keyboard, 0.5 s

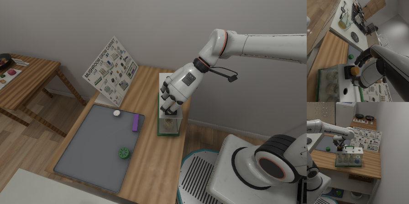R 67 515 344, -29 94 17, -65 -6 -76, 49, tips 21 31 177, 34 101 178, 9 102 178, -14 58 90, -31 56 82. Base. Camera 791, -3 82 57, 100 4 0

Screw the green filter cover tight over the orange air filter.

> a2 r15 s1 z11 thumb 0 -8 0 index 0 7 -1 middle 0 8 0 ring 0 -3 3 little 1 -2 2
